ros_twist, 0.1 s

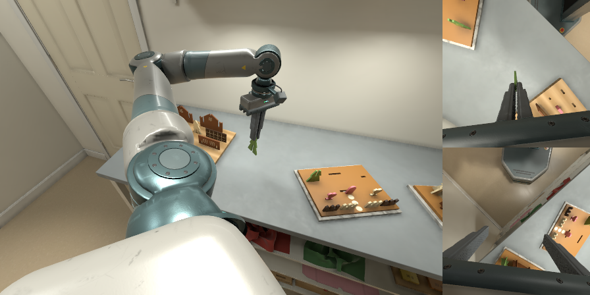R 601 -25 300, 0 0 -100, 0 100 0, 128. L 383 516 180, 0 1 -100, -99 -16 0, 5. Base. Head 69 43. Camera 84 80 603, 26 68 -68, 93 -36 0

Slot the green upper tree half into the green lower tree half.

right_twist: {linear: {x: 0.000, y: 0.000, z: 0.000}, angular: {x: 0.00, y: 0.00, z: 0.00}}
right_gripper: {position: 0.128}
left_twist: {linear: {x: 0.180, y: -0.156, z: 0.020}, angular: {x: 0.01, y: 0.03, z: -0.49}}
left_gripper: {position: 0.000}
cmd_vel: {linear: {x: 0.000, y: 0.000}, angular: {z: 0.00}}
head: {pan: 0.00, tilt: 0.00}
